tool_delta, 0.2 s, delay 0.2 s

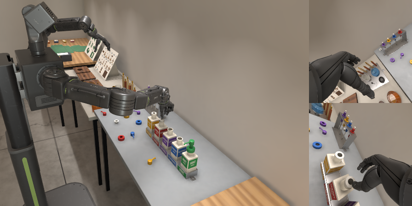R 80 651 1134, 0 100 0, 46 0 89, 33, tips 13 16 104, 20 63 105, 5 62 105, -8 33 55, -18 32 50. L -335 413 1562, 0 100 0, -84 0 -55, 81, tips 13 10 103, 18 -89 104, 3 -90 105, -11 -90 102, -24 -88 86. Base. Camera 829, 2 45 89, 100 -4 0

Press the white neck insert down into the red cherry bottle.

R499499510500500500499t500500500i500500500m500500500r500500500l500500500 L500500500 B500500500
